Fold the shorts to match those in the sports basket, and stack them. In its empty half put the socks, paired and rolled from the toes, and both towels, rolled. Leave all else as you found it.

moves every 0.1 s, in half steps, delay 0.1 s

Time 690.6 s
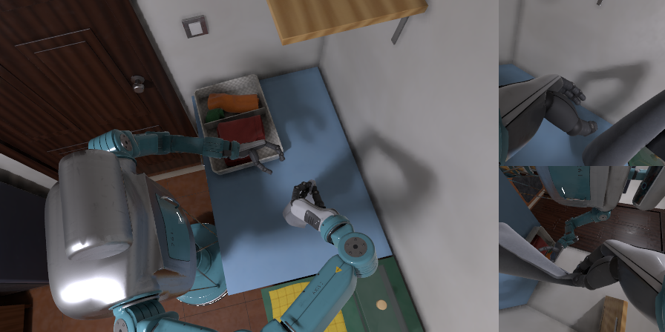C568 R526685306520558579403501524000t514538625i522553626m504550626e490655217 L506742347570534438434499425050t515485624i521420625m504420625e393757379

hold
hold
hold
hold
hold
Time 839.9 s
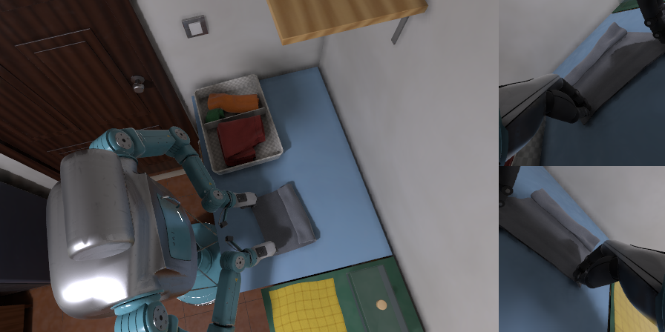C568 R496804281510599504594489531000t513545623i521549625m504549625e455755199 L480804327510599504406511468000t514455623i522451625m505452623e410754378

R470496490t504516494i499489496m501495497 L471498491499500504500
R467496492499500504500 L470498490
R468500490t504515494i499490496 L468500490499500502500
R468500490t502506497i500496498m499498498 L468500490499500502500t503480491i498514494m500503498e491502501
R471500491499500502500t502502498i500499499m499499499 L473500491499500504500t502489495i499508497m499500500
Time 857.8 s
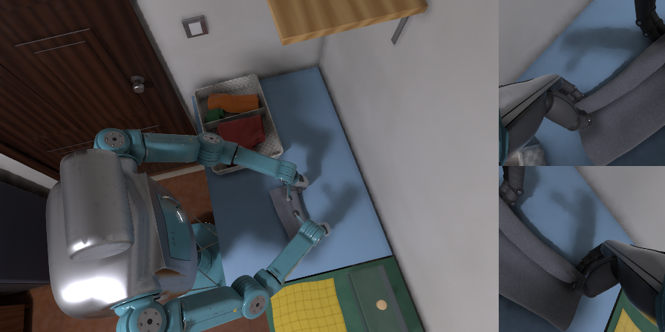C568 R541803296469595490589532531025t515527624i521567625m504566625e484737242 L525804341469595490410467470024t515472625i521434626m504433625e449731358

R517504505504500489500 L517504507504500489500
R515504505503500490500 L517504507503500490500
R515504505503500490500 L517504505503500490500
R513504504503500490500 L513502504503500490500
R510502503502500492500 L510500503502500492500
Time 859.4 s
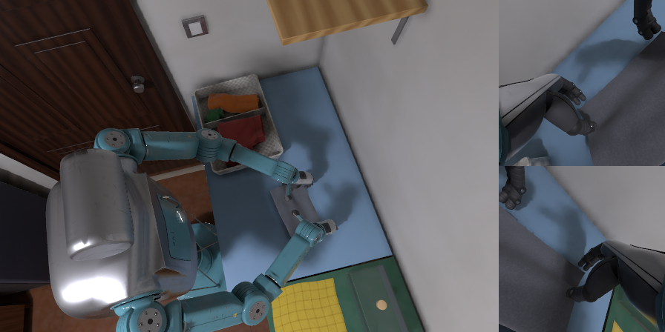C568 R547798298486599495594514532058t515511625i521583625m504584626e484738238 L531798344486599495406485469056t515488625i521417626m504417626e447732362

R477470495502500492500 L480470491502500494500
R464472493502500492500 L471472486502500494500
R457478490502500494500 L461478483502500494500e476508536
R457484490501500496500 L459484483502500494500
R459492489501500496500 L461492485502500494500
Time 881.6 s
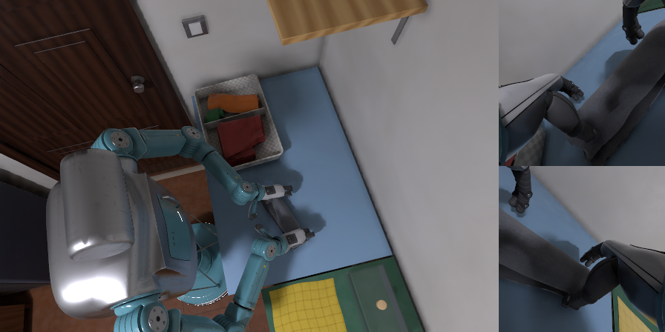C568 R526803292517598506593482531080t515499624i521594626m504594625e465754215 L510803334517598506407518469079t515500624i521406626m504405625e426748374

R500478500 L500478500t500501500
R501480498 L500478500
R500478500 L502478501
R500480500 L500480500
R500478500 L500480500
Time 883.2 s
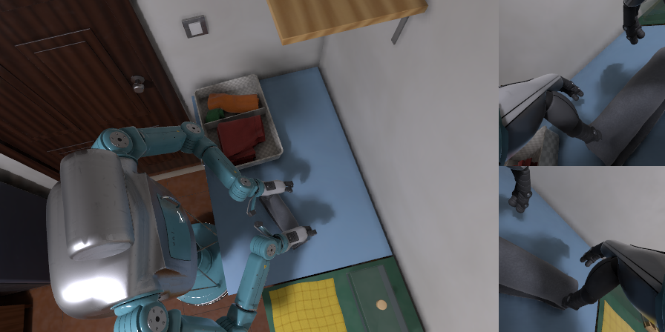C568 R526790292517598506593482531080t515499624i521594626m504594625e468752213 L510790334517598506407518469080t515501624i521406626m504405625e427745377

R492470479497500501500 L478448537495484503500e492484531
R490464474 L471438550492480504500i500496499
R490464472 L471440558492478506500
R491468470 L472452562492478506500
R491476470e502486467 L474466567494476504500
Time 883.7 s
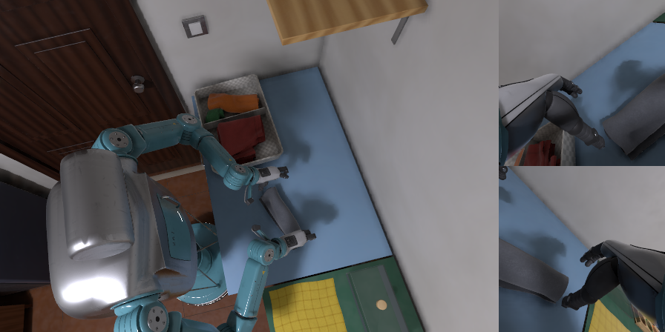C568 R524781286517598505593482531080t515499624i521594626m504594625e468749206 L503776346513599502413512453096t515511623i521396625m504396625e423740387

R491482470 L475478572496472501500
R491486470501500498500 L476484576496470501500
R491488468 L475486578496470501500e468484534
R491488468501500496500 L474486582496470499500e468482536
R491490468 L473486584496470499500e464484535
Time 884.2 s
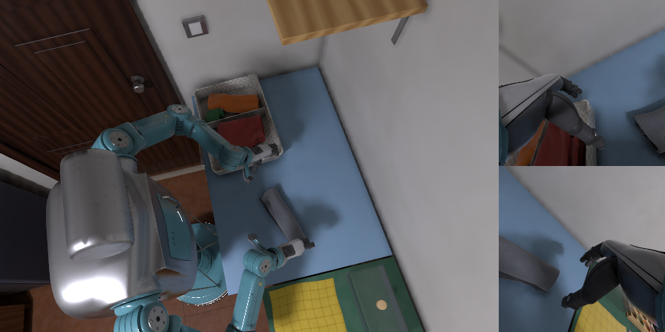C568 R522777278518598506593481531080t515499624i521594626m504594625e467746197 L496770366512599500427509432096t515511623i521396625m504396625e415736396

R493492468501500498500 L473490586496470501500e463484530
R493492468501500498500 L472490588496470501500e461482530
R491494470501500496500 L472494588496470499500e462482528
R491494470 L472494588496470499500e462482526
R493492470501500498500 L473496586496468499500e465480523
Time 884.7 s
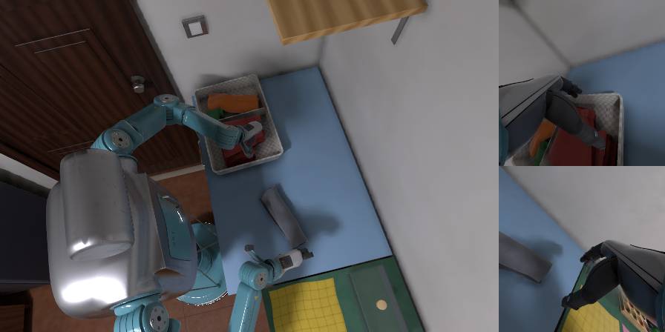C568 R520775270521598507593478531080t515499624i521594626m504594625e464744190 L489768386513599499446506416096t515511623i521396625m504396625e407733402

R493492470501500498500 L473498586496468499500
R490496472501500498500 L473500584496470499500
R490496474501500496500 L473500584496474499500
R490494474 L476504582497474497500
R489494475 L478508583499474497500
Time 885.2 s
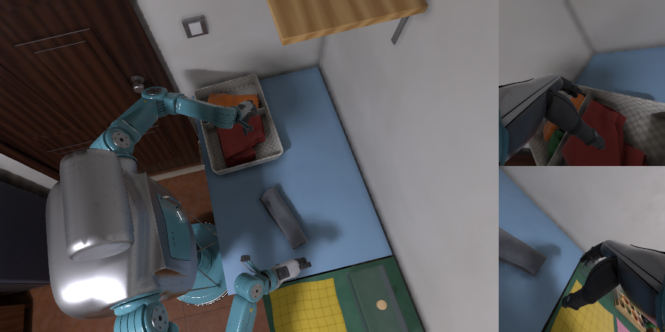C568 R517773262523597508592475531080t515499624i521594626m504594625e460738180 L481767411515599499473503404096t515511623i521396625m504396625e396727408

R489494475 L479514584499474497500
R489496475501500498500 L482516582499474496500
R488496477 L482520582499474496500e489490507
R486496477501500498500 L484522583499474497500
R488496477 L485524586499474497500
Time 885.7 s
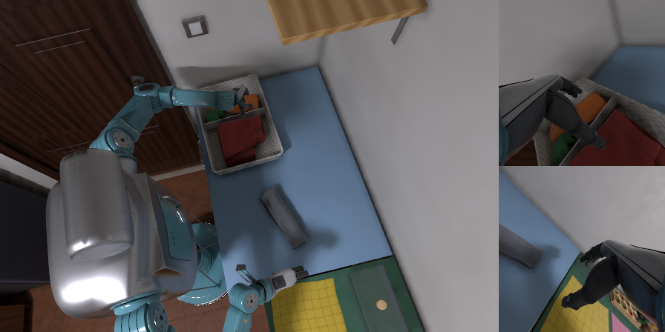C568 R515772256524597508592474531080t515499624i521594626m504594625e457734175 L476771430518598501494502400096t515511623i521396625m504396625e393725409

R488498479501500498500 L486526582499476496500
R488498484 L487522565499480496500
R491498489 L491516548499486497500
L496508524501492498500
L499504508
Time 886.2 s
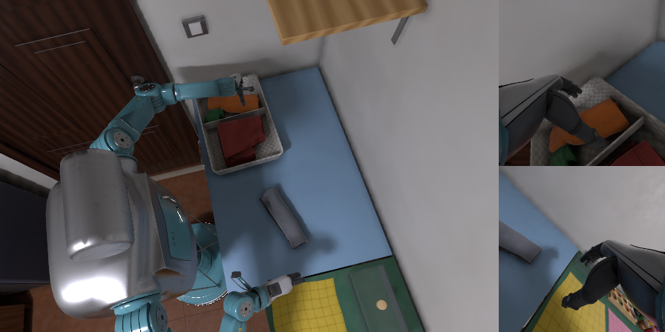C568 R512771251526596509591473531080t515499624i521594626m504594625e454729169 L473777450520598502515499401096t515511623i521396625m504396625e395726409

hold
L500500500
hold
L500504500t500501500i500498500m500498500
L499514502500502500500
L500526506t500501500
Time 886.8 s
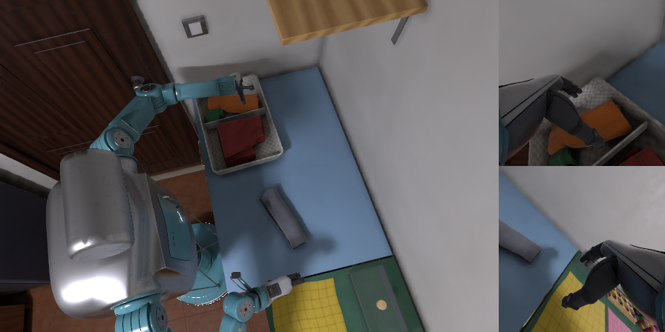C568 R512771251526596509591473531080t515499624i521594626m504594625e454729169 L473777450521598503515500401096t515511623i521396624m504395625e395726409

L499538508500504500500
L499546508500506500500
L499548508500506500500
L499542508500504500500
L499532508
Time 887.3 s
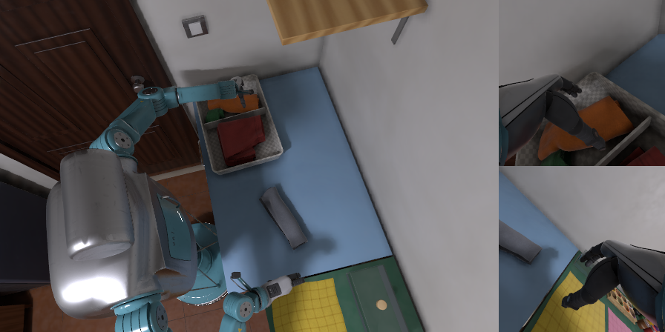C568 R512771251526596509591473531080t515499624i521594626m504594625e454729169 L473788453520598502511500401096t515512623i521394624m504394625e396730406

L499520504502502501500
L499508502
hold
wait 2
L500500500
L500504500
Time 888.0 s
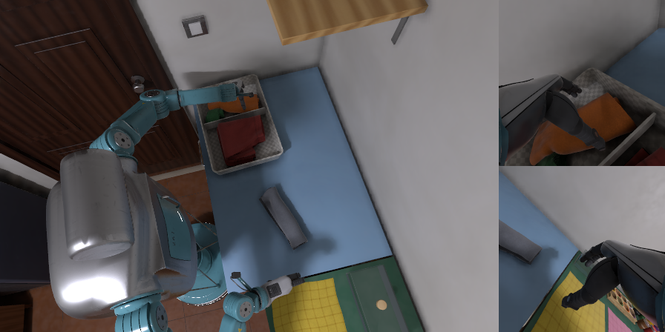C568 R512771251526596509591473531080t515499624i521594626m504594625e454729169 L473792453520598502510500400096t515512623i521394624m504394625e396731406

L500508500
L500512500
L500512500
L500512500
L500512500
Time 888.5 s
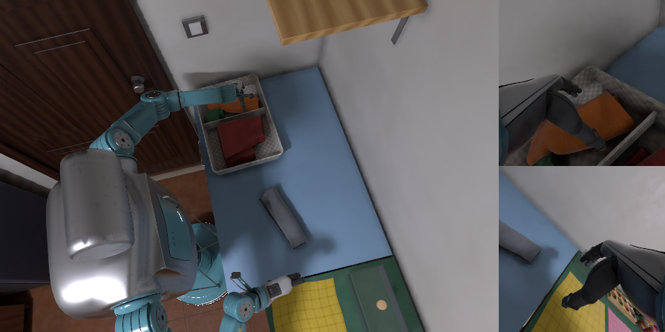C568 R512771251526596509591473531080t515499624i521594626m504594625e454729169 L473794453520598502510500400096t515512623i521394624m504394625e397732405

L500512500
L500512500
L500512500e500498500
L498512499498500499500
L500510500
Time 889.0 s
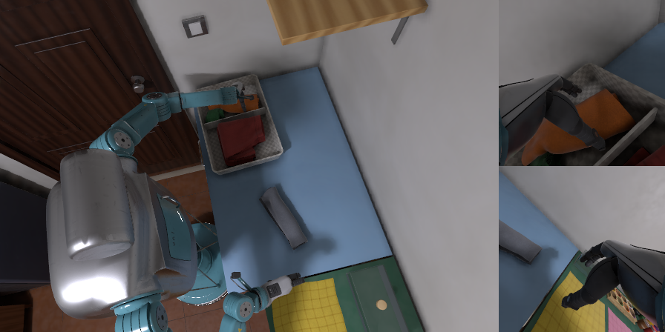C568 R512771251526596509591473531080t515499624i521594626m504594625e454729169 L473797453520598502510500400096t515512623i521394624m504394625e398733405

L500512500
L500512500
L500512500
L500512500501500498500
L500512500
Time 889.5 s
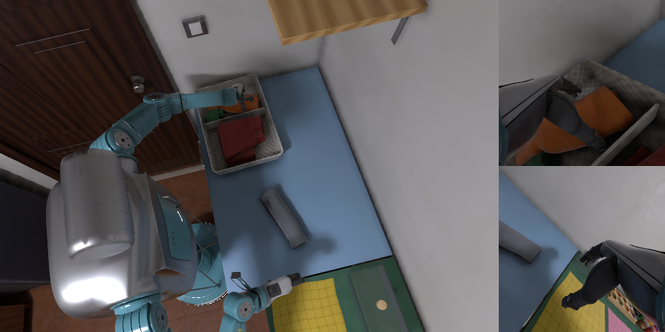C568 R512771251526596509591473531080t515499624i521594626m504594625e454729169 L473801453520598502510500400096t515512623i521394624m504394625e398734404

L500512500
L500512500
L500510500
L500510500
L500510500
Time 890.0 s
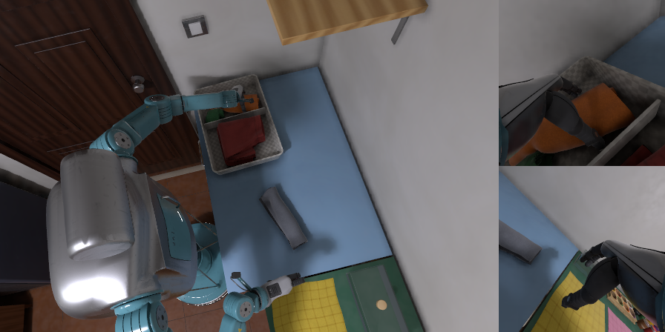C568 R512771251526596509591473531080t515499624i521594626m504594625e454729169 L473803453521598502510500400096t515512623i521394624m504394625e399735403

L500510500
hold
hold
hold
hold
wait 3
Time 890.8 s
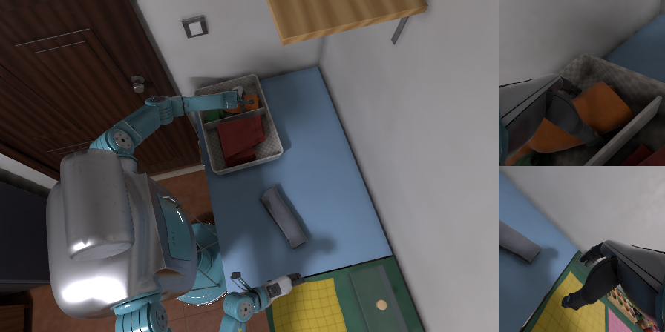C568 R512771251526596509591473531080t515499624i521594626m504594625e454729169 L473805453521598502510500400096t515512623i521394624m504394625e400735402

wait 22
L500502500503500503500
L501506498504500508500
L503508499503500509500
L503506499504500508500
hold
hold
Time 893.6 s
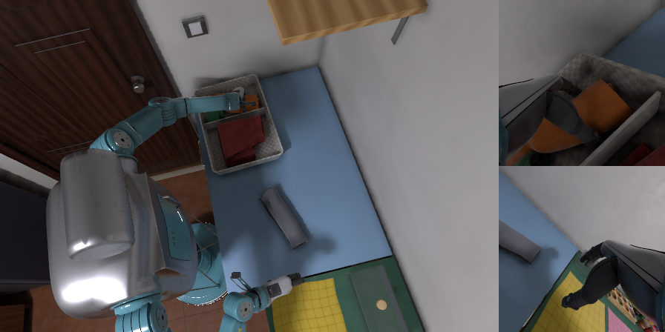C568 R512771251526596509591473531080t515499624i521594626m504594625e454729169 L473806453516599504510503401096t515512623i521394624m504394625e402736401

hold
Lt500491501i500508501m500504500
Lm500505500
Lt500492501i500507501
Lt500494500i500505500m500505500
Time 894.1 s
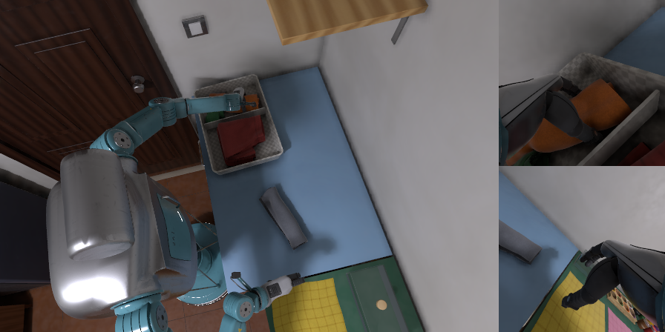C568 R512771251526596509591473531080t515499624i521594626m504594625e454729169 L473806453515599505510503401089t515504624i521402625m504398625e403736401

Lt500494500i500505500m500505500
Lm500505500
Lt500494500i500505500m500505500
Lt500494500i500505500m500505500
Lt500494500i500505500m500505500
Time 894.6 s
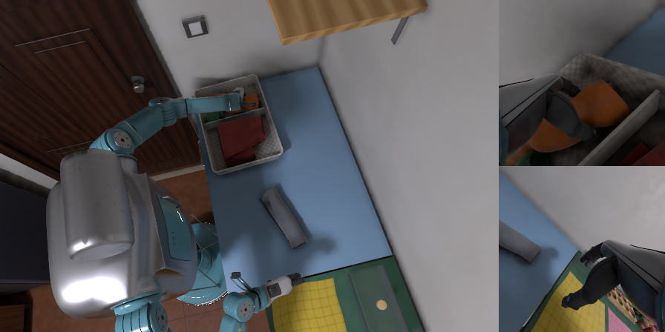C568 R512771251526596509591473531080t515499624i521594626m504594625e454729169 L473806453515599505510503401074t515497624i521410625m504405625e403736401

Lt500494500i500505500m500505500
Lt500494500i500505500m500505500
Lt500494500i500505500m500505500
Lt500495500i500505500m500505500
Lt500495500i500505500m500505500
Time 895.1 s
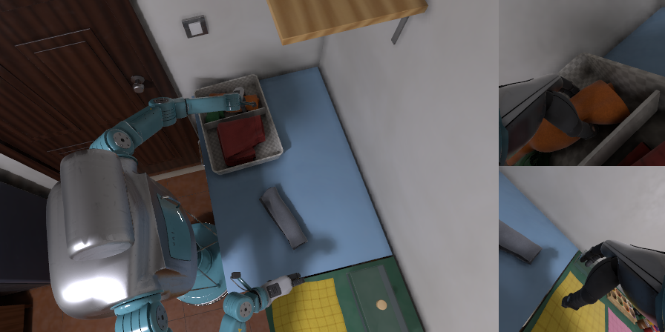C568 R512771251526596509591473531080t515499624i521594626m504594625e454729169 L473806453515599505510503401060t515490624i521417625m504412625e403736401

Lt500496500i500505500m500505500
Lt500496500i500505500m500505500
Lt500496500i500505500m500505500
Lt500496500i500505500m500505500
Lt500496500i500505500m500505500
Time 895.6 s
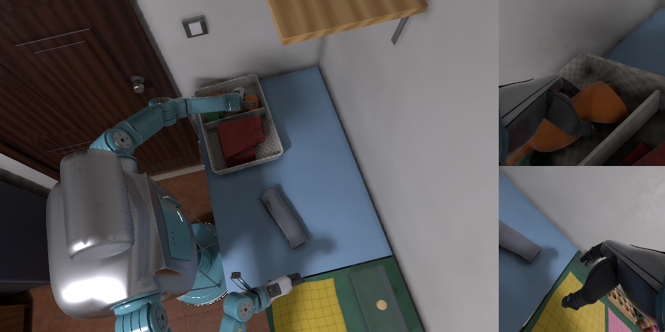C568 R512771251526596509591473531080t515499624i521594626m504594625e454729169 L473806453515599505510504401050t515486624i521423625m505419625e403736401

Lt500496500i500505500m500505500
Lt500496500i500505500m500505500
Lt500496500i500505500m500505500
Lt500496500i500506500m500505500
Lt500496500i500506500m500505500
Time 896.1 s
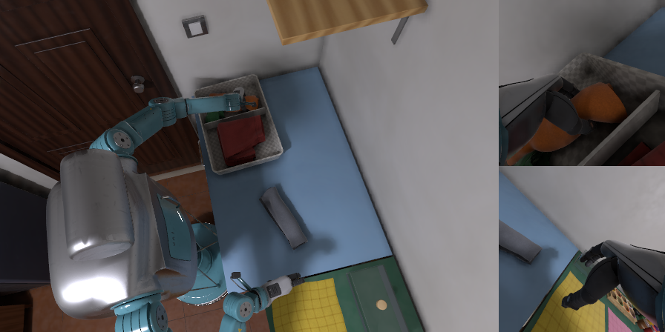C568 R512771251526596509591473531080t515499624i521594626m504594625e454729169 L473806453515599505510504401039t515482624i521430626m505426625e403736401

Lt500496500i500506500m500505500
Lt500496500i500506500m499505500
Lt500495500i500506500m499505500
Lt500495500i500507500m500505500
Lt500495500i500507499m500505500
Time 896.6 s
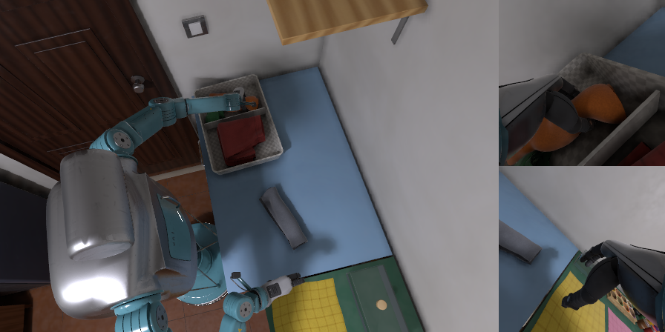C568 R512771251526596509591473531080t515499624i521594626m504594625e454729169 L473806453515599505510504401029t515479625i521436626m504432625e403736401

Lt500494500i500508499m500505500
Lt500494500i500508499m500505500
Lt501493500m500505500
Lt501493500i500507500m500505500
R500500500 Lt501497499i500507499m500505500
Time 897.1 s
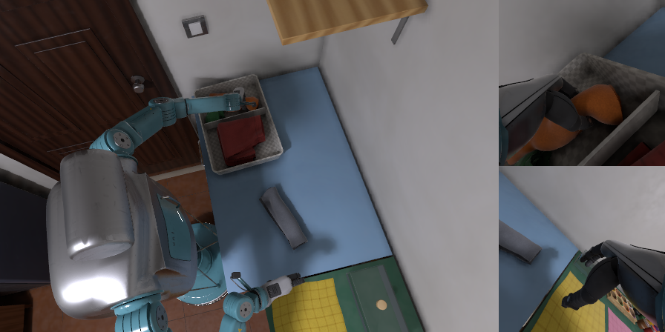C568 R512771251526596509591473531080t515499624i521594626m504594625e454729169 L473806453515599505510503401018t514475625i521443627m504440626e403736401

Li500503499m500506500
Lm500506500
Lm500506500
Lm500506500
Lm500506499
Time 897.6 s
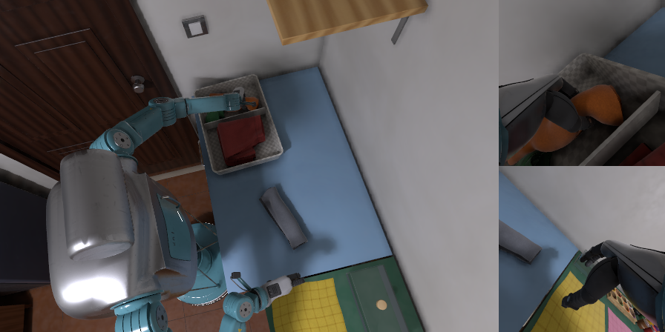C568 R512771251526596509591473531080t515499624i521594626m504594625e454729169 L473806454515599505510504401016t515476625i521444626m504445626e402736401

Lm500507499
Lt500494499i500505498m500503498
Lt501483496i499511496m501505497
Lt502473492i499517493m501508495
Lt503470490i498519492m501510495
hold
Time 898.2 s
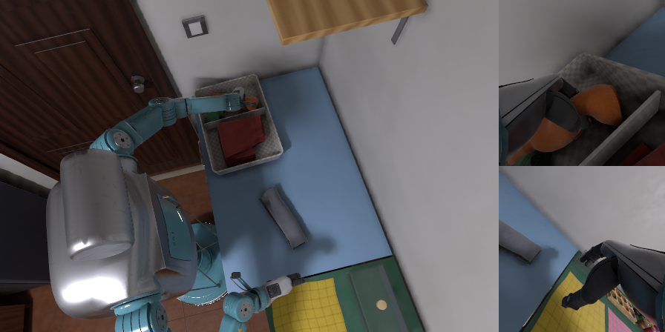C568 R512771251526596509591473531080t515499624i521594626m504594625e454729169 L473806453515599505510504401010t515473624i522447625m504448625e403736401

hold
L500502500
Lt502472491
L499502502
L499502504m500511496
Lm500511495
L499502504
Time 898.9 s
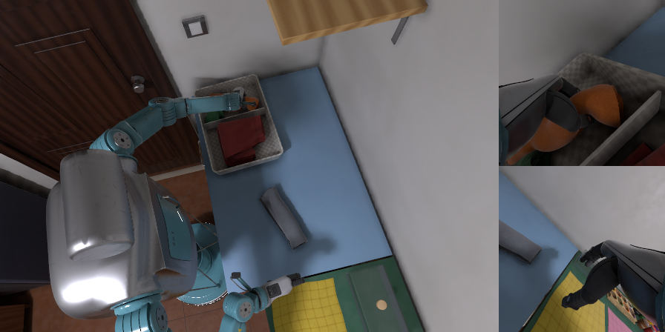C568 R512771251526596509591473531080t515499624i521594626m504594625e454729169 L473806454515599505510503401009t515473624i525449625m504449625e402736401

L498502506t502471490i494516493
hold
L499502504
L499502504
L498502506m501511495
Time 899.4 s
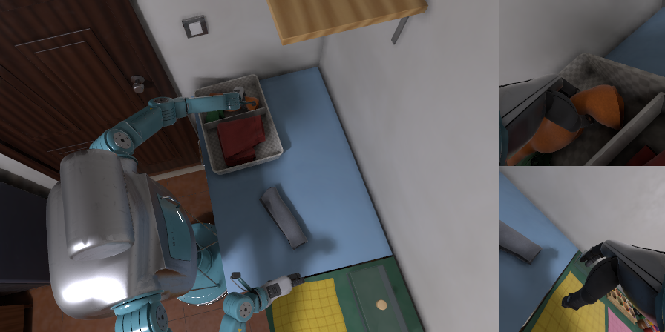C568 R512771251526596509591473531080t515499624i521594626m504594625e454729169 L472806454515599505510503401008t515473624i526450625m504449625e403736401

hold
L498502506
hold
L499502504t502470490i493516493
L499502504
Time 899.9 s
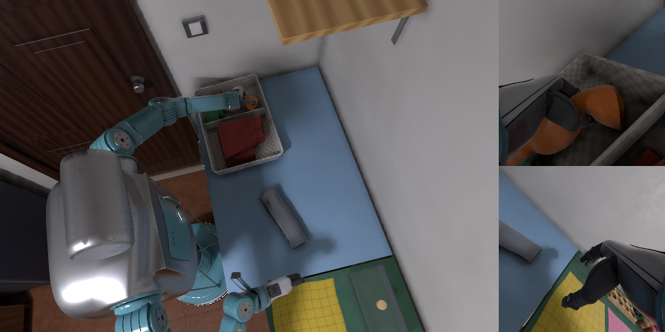C568 R512771251526596509591473531080t515499624i521594626m504594625e454729169 L472806455515599505510503401008t515473624i526450625m505450626e403736401

L498502506
L498502506t503469490i495518492
hold
L499502504m500511495
L498502506t503468489i495519491
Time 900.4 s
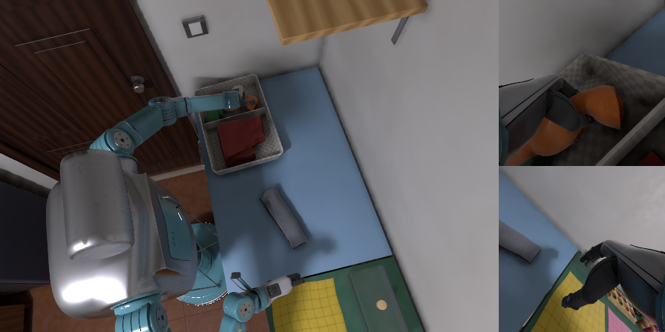C568 R512771251526596509591473531080t515499624i521594626m504594625e454729169 L472806456515599505510503401009t515473625i524449626m505450626e403736401

Lm501512494
L499502504i495520491
L499502504t504467489
L499502504m503511495
L498502506
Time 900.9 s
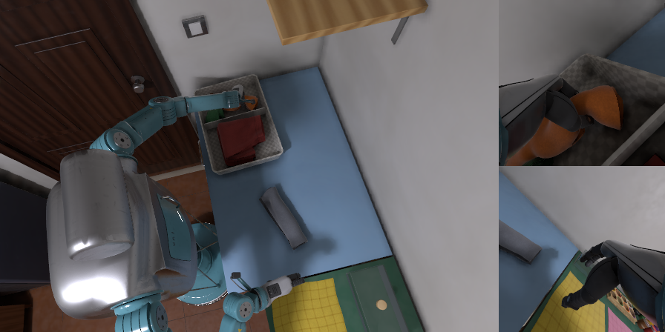C568 R512771251526596509591473531080t515499624i521594626m504594625e454729169 L472806456515599505510503401009t514474625i522449626m502451626e403736401

hold
hold
L499504504
L498504506
hold
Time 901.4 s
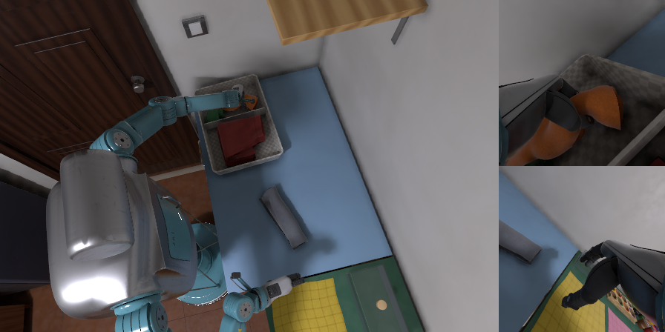C568 R512771251526596509591473531080t515499624i521594626m504594625e454729169 L471806457515599505510503401009t514474625i522449626m502452626e403735401

hold
L497502501
L497500503502498501500
L496496505502496501500
L498492508501496498500
L498490508501494498500t504468489i497519491
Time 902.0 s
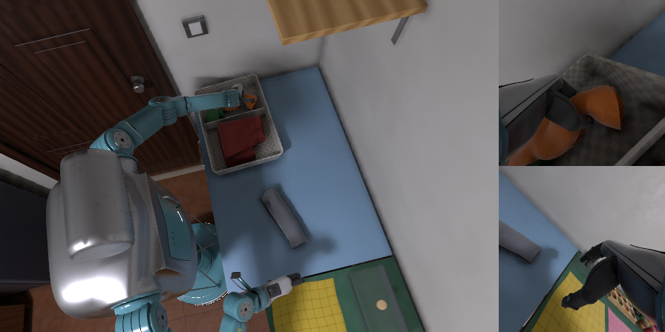C568 R512771251525596509591473531080t515499624i521594626m504594625e454729169 L471806458515599506511504401009t514474625i522449626m502451626e403735402

L498490508503494499500t503476494i497514494m503508496
L500490506503494499500t503480496i498511496m503507497
L498492508502494501500t503477494i500513494m503508496
L497494510502494501500t504474493i500516494m501509495
L495498509503494499500t503480495i499512495m500508496
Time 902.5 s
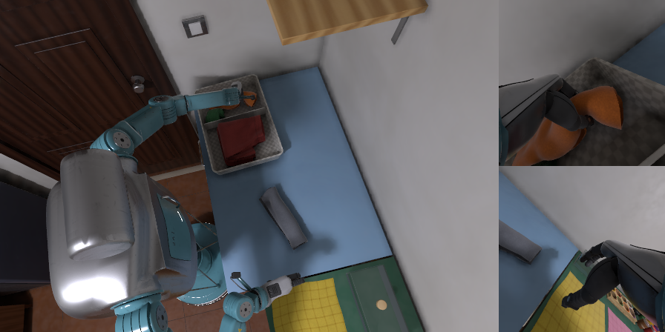C568 R512771251526596509591473531080t515499624i521594626m504594625e454729169 L470803460515598508516505401010t514474625i522449626m505450627e403735402

L494498511503494499500
L494500511503492499500t504478495i502514495
L496500511t504477494i499515494m502509495
L496500511502494501500t503481495i498512495m502508496
L496500511502494501500
